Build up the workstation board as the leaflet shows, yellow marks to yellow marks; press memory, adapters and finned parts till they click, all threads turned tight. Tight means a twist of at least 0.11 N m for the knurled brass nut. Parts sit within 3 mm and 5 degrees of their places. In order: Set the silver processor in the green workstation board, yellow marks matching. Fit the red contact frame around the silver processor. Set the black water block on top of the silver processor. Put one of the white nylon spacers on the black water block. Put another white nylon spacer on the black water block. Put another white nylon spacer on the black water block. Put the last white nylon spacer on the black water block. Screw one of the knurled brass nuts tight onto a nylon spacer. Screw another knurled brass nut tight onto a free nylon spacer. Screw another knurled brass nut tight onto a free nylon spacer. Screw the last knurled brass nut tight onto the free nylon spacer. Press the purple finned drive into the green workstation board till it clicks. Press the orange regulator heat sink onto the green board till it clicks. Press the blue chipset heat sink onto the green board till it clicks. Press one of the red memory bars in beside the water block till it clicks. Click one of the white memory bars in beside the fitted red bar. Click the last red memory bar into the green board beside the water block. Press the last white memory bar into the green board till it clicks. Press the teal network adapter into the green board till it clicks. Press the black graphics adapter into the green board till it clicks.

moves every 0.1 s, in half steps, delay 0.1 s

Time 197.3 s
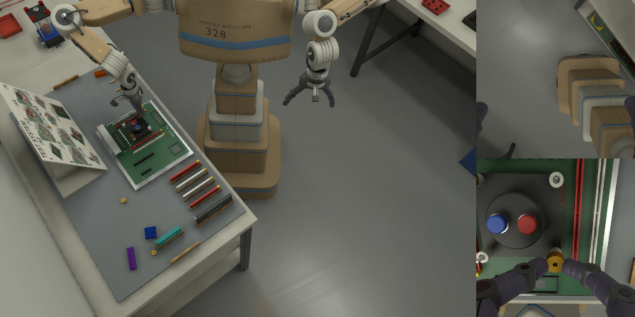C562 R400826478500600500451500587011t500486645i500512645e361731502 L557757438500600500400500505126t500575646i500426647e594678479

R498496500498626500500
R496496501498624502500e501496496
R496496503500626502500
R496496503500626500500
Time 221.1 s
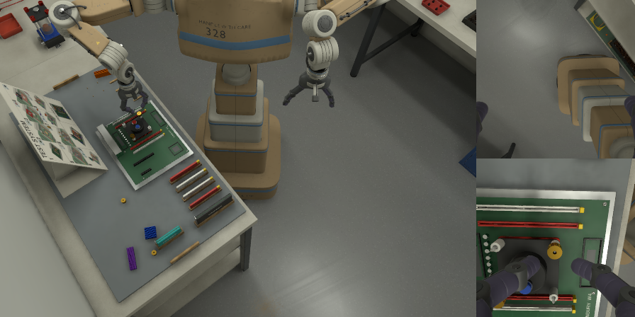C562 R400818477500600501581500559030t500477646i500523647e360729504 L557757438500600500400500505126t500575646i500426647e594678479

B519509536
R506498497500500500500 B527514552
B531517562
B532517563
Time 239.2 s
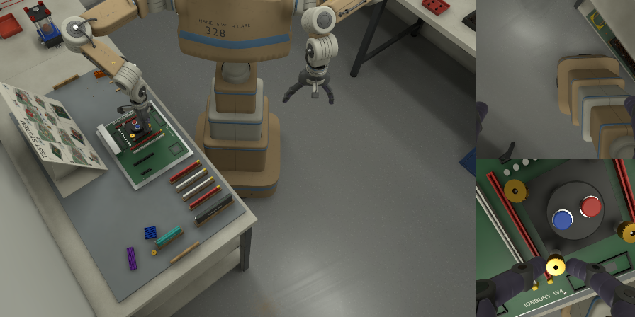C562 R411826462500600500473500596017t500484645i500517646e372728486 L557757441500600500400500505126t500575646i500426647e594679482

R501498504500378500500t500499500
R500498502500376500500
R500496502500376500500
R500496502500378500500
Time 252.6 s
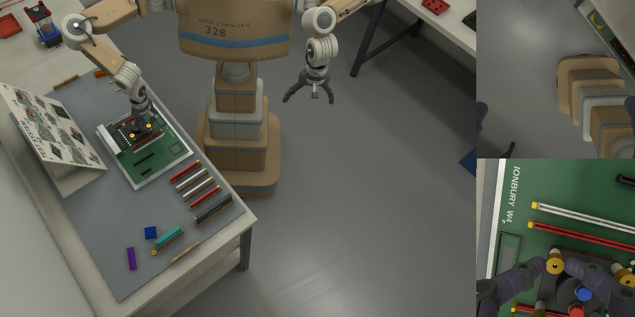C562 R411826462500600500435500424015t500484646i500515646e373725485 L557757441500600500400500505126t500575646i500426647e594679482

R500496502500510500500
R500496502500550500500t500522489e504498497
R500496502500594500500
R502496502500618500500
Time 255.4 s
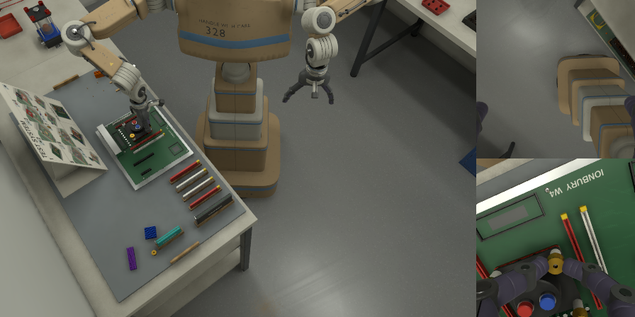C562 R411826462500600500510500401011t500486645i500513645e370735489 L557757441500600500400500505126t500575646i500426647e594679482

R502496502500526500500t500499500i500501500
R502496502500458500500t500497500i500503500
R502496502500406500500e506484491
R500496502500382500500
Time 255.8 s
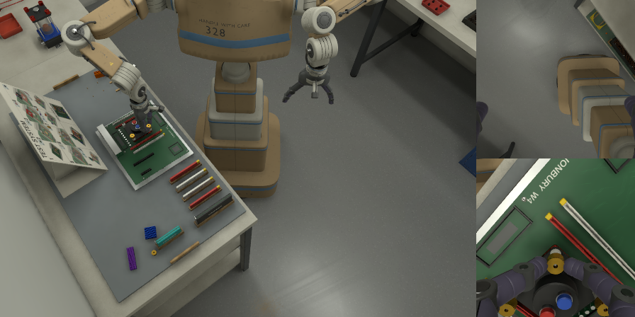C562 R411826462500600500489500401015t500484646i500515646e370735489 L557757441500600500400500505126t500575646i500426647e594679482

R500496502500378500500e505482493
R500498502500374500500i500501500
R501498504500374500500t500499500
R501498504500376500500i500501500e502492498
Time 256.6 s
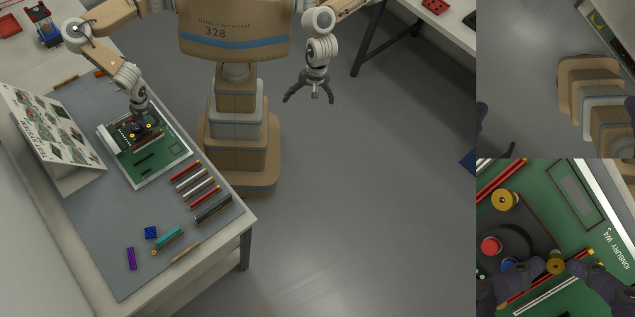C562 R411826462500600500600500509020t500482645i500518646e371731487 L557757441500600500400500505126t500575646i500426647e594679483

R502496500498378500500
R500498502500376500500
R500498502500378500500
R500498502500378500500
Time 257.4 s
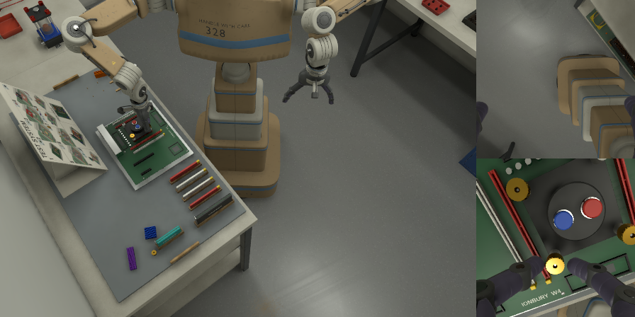C562 R411826462499600500470499595022t500481646i500519647e372728486 L557757441500600500400500505126t500575646i500426647e593679483

R500498502500376500500
R500498502498378500500
R502496502498378498500
R502496502500378500500
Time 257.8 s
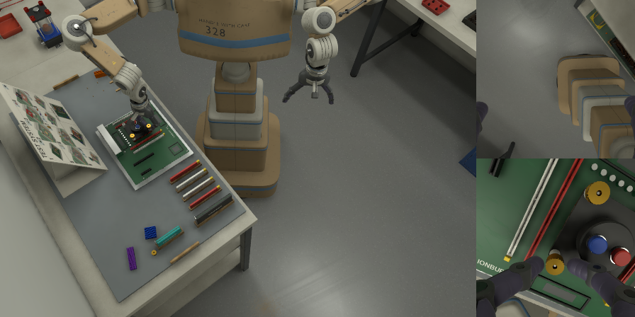C562 R411826462500600500407500536022t500481646i500519647e373726485 L557757441500600500400500505126t500575646i500426647e594678482

R500496502500378500500t500506500i500494500
R500498502500376500500
R500498502500386500500t500506500i500494500
R500496502500428500500t500505498i500492497
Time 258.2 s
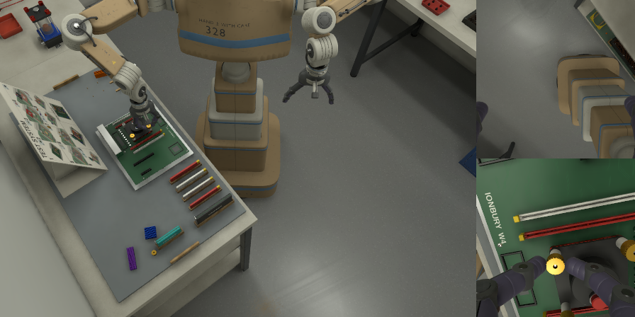C562 R411826462500600500413500450015t500484646i500516647e373725485 L557757441500600500400500505126t500575646i500426647e594678482

R500496502500470500500t500512494i500482491
Rt500516492i500477488
Rt500514493i500480490
R500496502500510500500t500519491i500474486
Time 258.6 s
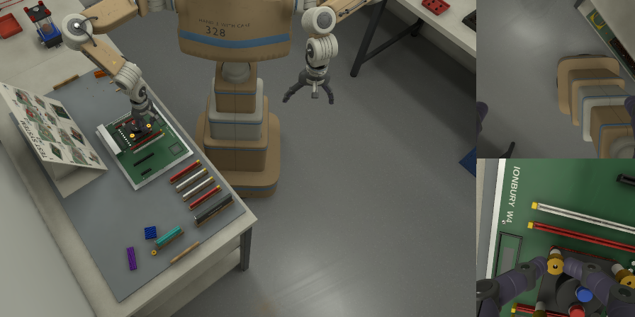C562 R411826462500600500434500425012t500486646i500513646e374725485 L557757441500600500400500505126t500575646i500426647e594678482

R500496502500550500500t500521489i500471483
R500496502500594500500t500523488i500468482
R501496504500618500500e498504502
R501496504500626500500t500524488i500467481
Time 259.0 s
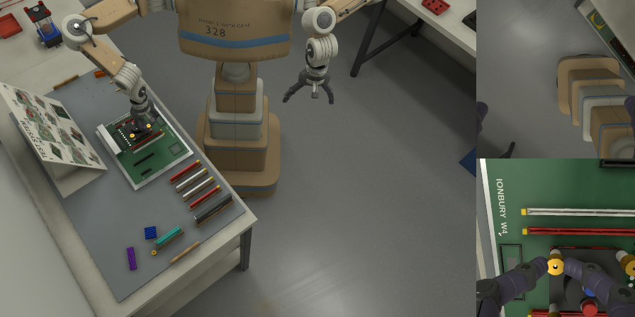C562 R411826462500600500413500451011t500486646i500513646e373726485 L557757441500600500400500505126t500575646i500426647e594678482

R502496502500624502500
R502496502500624502500
R500496502500626500500
R500496502498626500500e496506501
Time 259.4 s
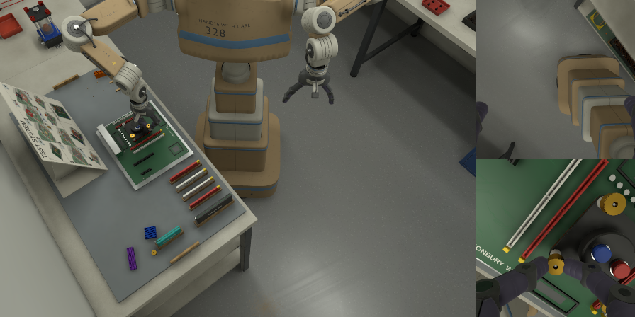C562 R411826462500600500407500537010t500486646i500513646e373728486 L557757441500600500400500505126t500575646i500426647e594679483

R500496502500626500500
R500496502500622500500t500523488i500468482
R500496502500602500500
R502496502500576502500e503500495
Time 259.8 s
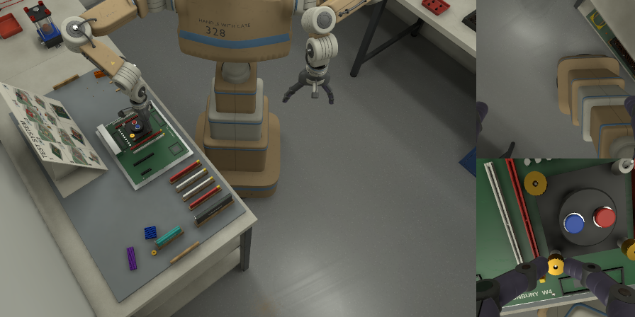C562 R411826462500600500472500596010t500486645i500513646e372729487 L557757441500600500400500505126t500575646i500426647e594679482

R500496502500564500500
R500496502500562500500
R501496504500560500500
R503496504500562500500
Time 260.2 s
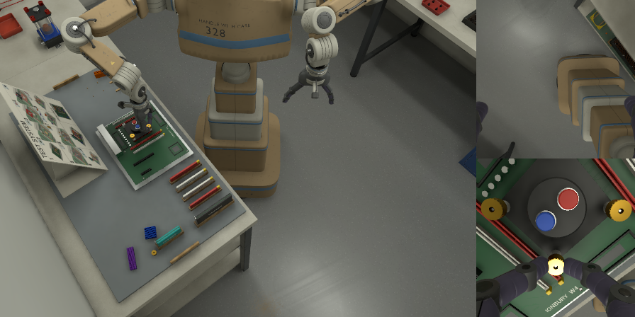C562 R411826462500600500522500597010t500487645i500513646e371730487 L557757441500600500400500505126t500575646i500426647e594679483

R502496502500564500500
R500496502500564500500
R500496502500562500500e505500495
R501496504500562500500
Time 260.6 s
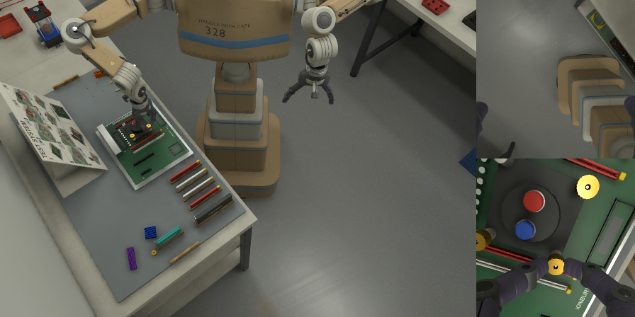C562 R411826462500600500563500578010t500487645i500513646e371732487 L557757441500600500400500505126t500575646i500426647e594679483

R502496502500562500500
R502496502500562500500
R500496502500562500500
R500496502500562500500
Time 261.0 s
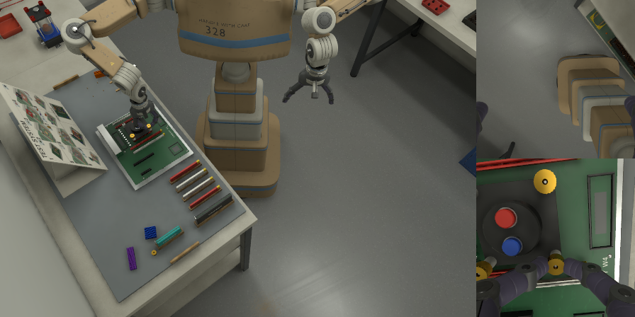C562 R411826462500600500591500542010t500486645i500513646e371732487 L557757441500600500400500505126t500575646i500426647e594678482

R502496502500562500500
R502496502500562500500e503496495
R500496502500562500500
R502496502500562500500
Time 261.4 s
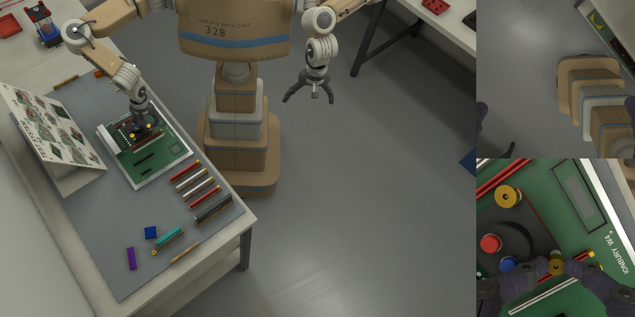C562 R411826462500600500600500499010t500487645i500513646e371732488 L557757441500600500400500505126t500575646i500426647e594679482

R502496502500564500500
R500496502500562500500
R500496502500562500500
R502496502500564502500
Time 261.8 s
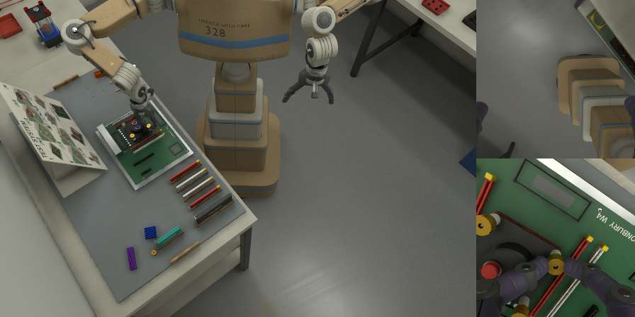C562 R411826462500600500589500455010t500487645i500513646e371733488 L557757441500600500400500505126t500575646i500426647e594679483

R502496502500564502500
R500496502500560500500
R500496502500546500500
R502496502500530500500
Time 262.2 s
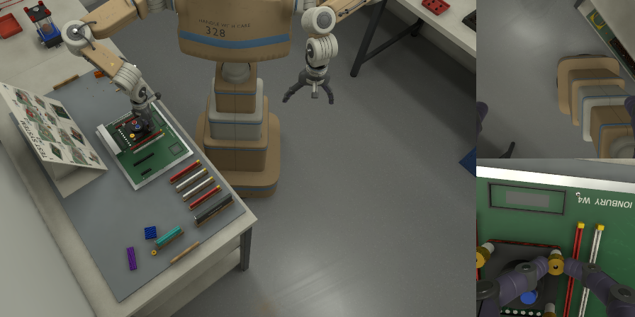C562 R411826462500600500561500421010t500487645i500513646e371734488 L557757441500600500400500505126t500575646i500426647e594679482

R503496504500522500500
R501496504500522500500e502494498
R500496502500520500500
R502496502500520500500
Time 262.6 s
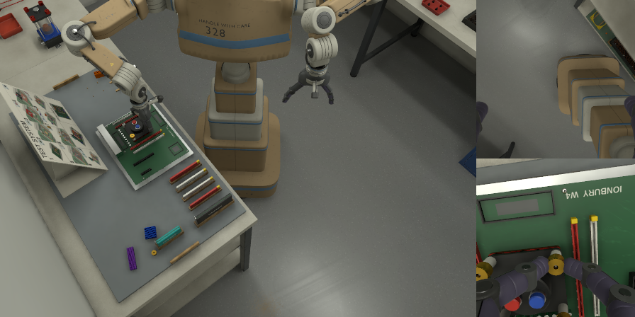C562 R411826462500600500545500410011t500487645i500513646e371734488 L557757441500600500400500505126t500575646i500426647e594679482

R503496504500494500500
hold
hold
hold
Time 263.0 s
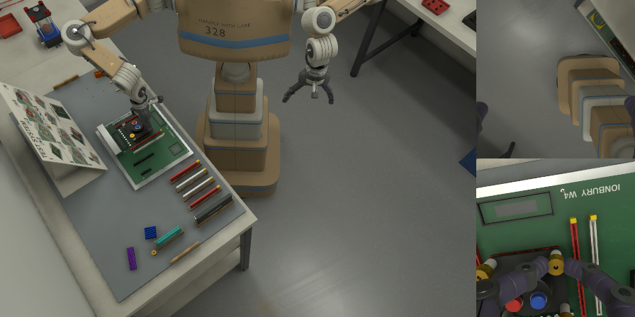C562 R411826462500600500544500410010t500487645i500513646e371734488 L557757441500600500400500505126t500575646i500426647e594678482

hold
R500496502500512500500
R500496502500524500500
R502496502500530500500
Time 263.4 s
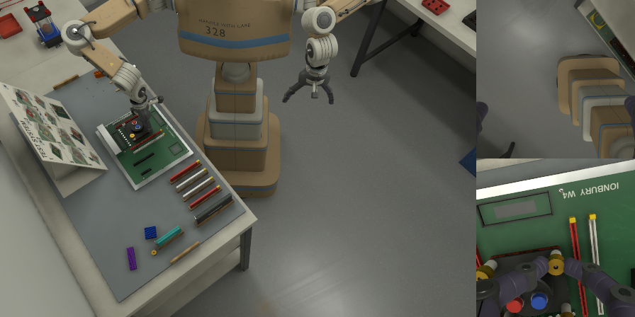C562 R411826462500600500540500408011t500487645i500513646e371734488 L557757441500600500400500505126t500575646i500426647e594678482

R502496502500530500500
R502496502500520500500
hold
hold
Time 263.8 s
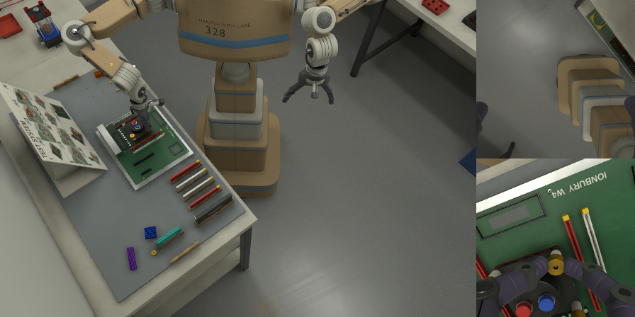C562 R411826462500600500524500403011t500486645i500513646e371735488 L557757441500600500400500505126t500575646i500426647e594678482

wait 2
Rt500512495i500483493
Rt500501500i500499500
Rt500498500i500502500
R500498502t500496500i500504500
R500498502
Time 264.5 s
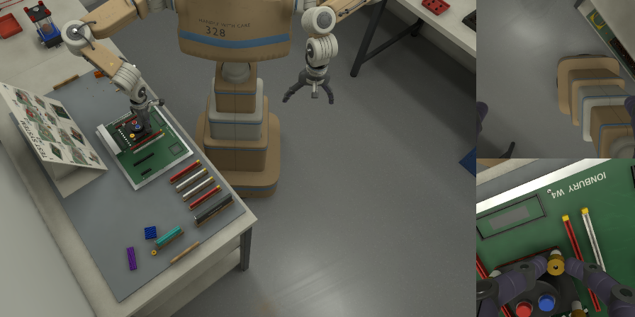C562 R411826462500600500524500403015t500484646i500516647e371735488 L557757441500600500400500505126t500575646i500426647e594678482

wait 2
Rt500499500i500501500
R500492502
R500484502i500501500
R502474502e505476493
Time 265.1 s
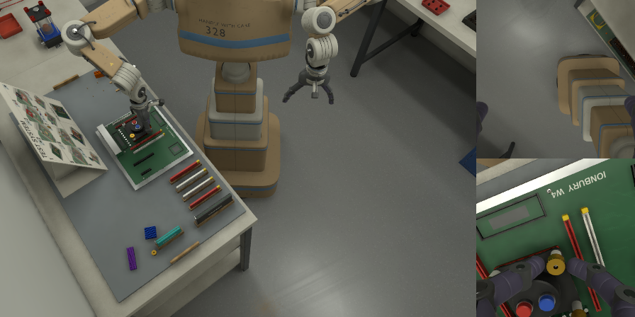C562 R411826462500600500524500403021t500481646i500518647e370735488 L557757441500600500400500505126t500575646i500426647e594678482

R503464504e503462493
R503462504t500496500i500504500e502464498
R501470504e502474500
R500478502t500496500e504478497
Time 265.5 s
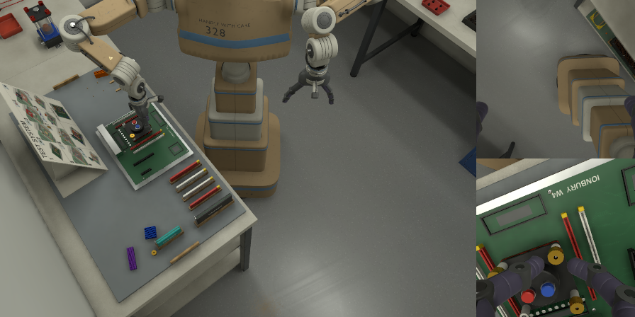C562 R411820462500600500524500403023t500480646i500519647e370729488 L557757441500600500400500505126t500575646i500426647e594679482

Ri500502500e504492497
hold
R500498502
hold
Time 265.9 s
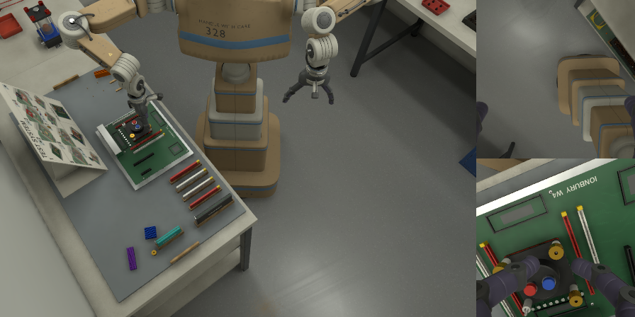C562 R411818462500600500524500403030t500476646i500523647e370726488 L557757441500600500400500505126t500575646i500426647e593679483

B502501504
B510505514
B520510528
B529515541
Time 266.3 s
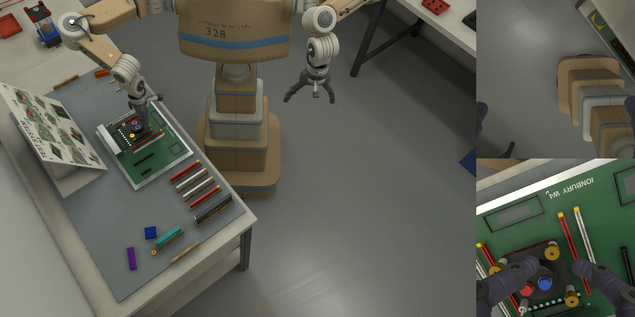C562 R412818460501600500525500403030t500476646i500523647e372726485 L558756441500600500400500503126t500575646i500426647e595679483

R506498497500500502500 B533518549
B536519553
R501496506 B535518551
B530516543
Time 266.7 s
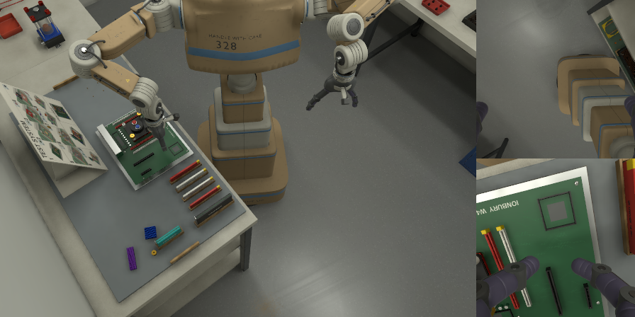C562 R431818435500600500538501408030t500476646i500523647e387726454 L578757436500600500401500490126t500575646i500426647e608679483

B523512533
B513506518
B507502509
B510502513
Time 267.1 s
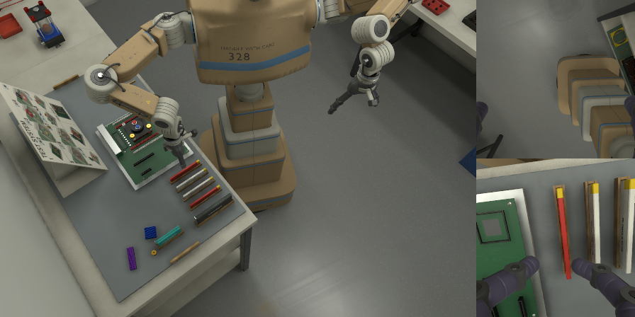C562 R446818419499600500547501412030t500476646i500523647e400726434 L593757434500600500402500480126t500575646i500426647e617679484

B519503524
B528504534
B534505542
B537506546
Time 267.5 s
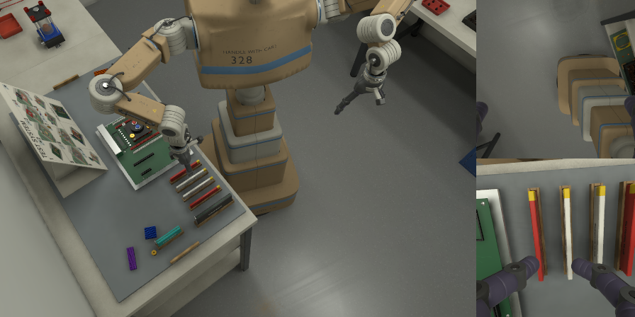C562 R454818409500600500552500415030t500476646i500523647e408726420 L599756433500600500403500474126t500575646i500426647e621679483

B538506547
B534506542
B528505534
B519503523
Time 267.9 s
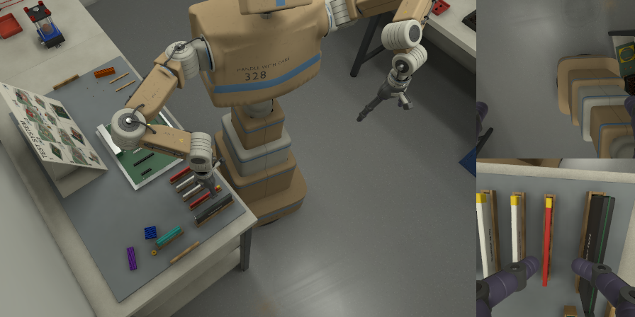C562 R474818387500600500563500422030t500476646i500523647e427726393 L615757430500600500408500461126t500575646i500426647e630679484

B510501512
hold
hold
hold
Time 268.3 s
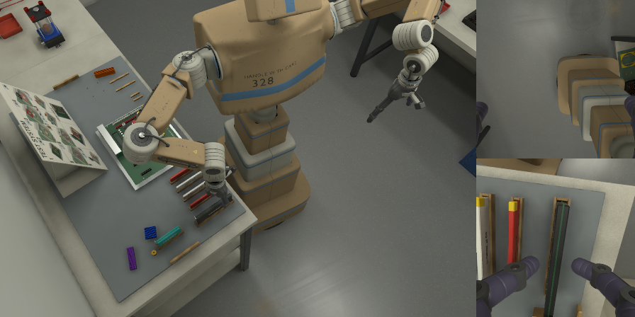C562 R482818381500600500566500425030t500476646i500523647e434726385 L620757431500600500409500457126t500575646i500426647e633679485

hold
hold
hold
hold
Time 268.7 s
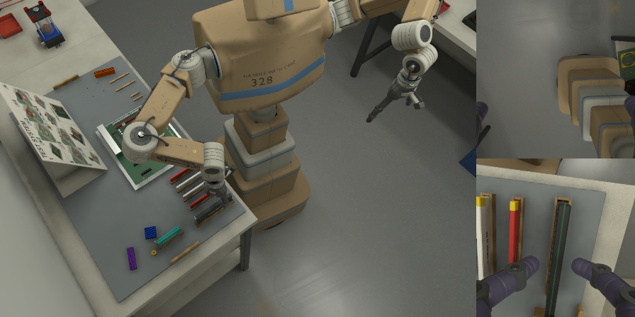C562 R481818381500600500566500425030t500476646i500523647e434726385 L620757430500600500409500458126t500575646i500426647e633679484

R491492504500490500500
R478488502500478500500
R457478500500456500500e463484519
R437470500500436500500e443474531
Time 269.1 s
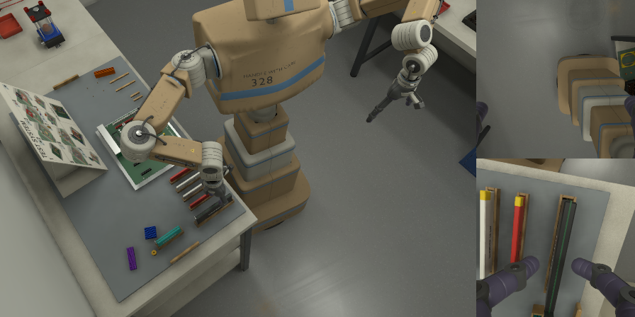C562 R479817381500600500572500430030t500476646i500523647e432726386 L620757431500600500409500458126t500575646i500426647e633679485

R421462501500418500500e425480545
R412460498500408500500e422496553
R411464490500402500500e429504556
R417472483500400502500
